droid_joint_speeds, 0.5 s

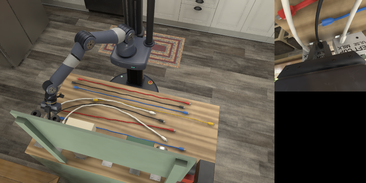R joints 26 67 42 21 43 -38, 746 -277 54, 53 1 -85, -1 100 0, 24. Torso joints 578. Base. Camera 1176 400 1288, -52 -15 -84, -26 97 -1

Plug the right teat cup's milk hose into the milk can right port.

[0.01, -0.46, 0.70, 0.22, -0.17, -0.35, 0.79, 0.000, 0.000, 0.000, 0.000]
